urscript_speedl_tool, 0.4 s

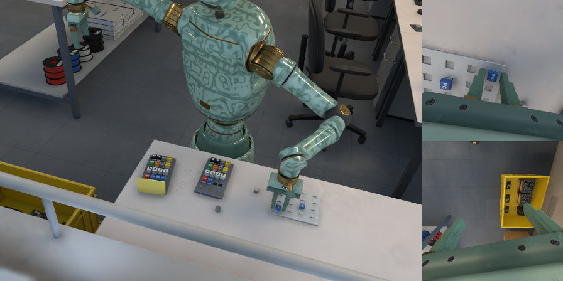R -474 763 1492, 0 100 0, -5 0 -100, 110. L 306 1047 900, -4 100 -8, -96 -2 27, 27. Base. Camera 1817, 4 65 76, 100 -7 0

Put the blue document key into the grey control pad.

speedl(in_tool([0.000, 0.000, 0.000, 0.00, 0.00, 0.00]), a=5) # right
rq_move(0) # right
speedl(in_tool([-0.001, 0.000, 0.010, 0.00, 0.00, 0.00]), a=5) # left
rq_move(192) # left
set_base([0.000, 0.000, 0.000])
